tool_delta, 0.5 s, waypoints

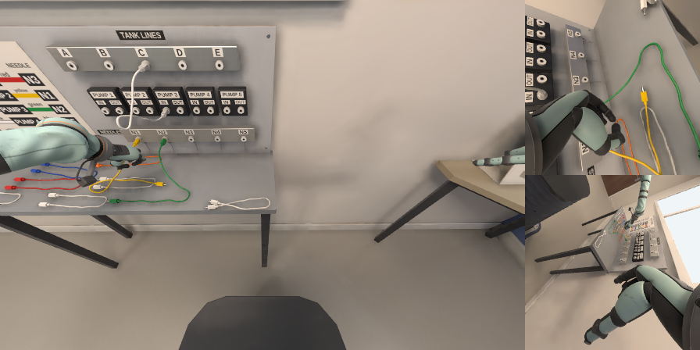R 442 225 211, 12 89 45, -97 0 26, 60, tips 13 -11 103, 13 89 104, 5 36 63. L -416 400 383, -48 84 24, -71 -21 -67, 0, tips 15 -29 90, 15 -47 91, 6 -36 62. Base. Head 0 43. Camera 1380, 0 76 65, 100 0 0

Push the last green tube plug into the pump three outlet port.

R500500500500500500501t500500500i501500500m500499500 L510560533477505443499t500499500i500499500m500500500 B500500500
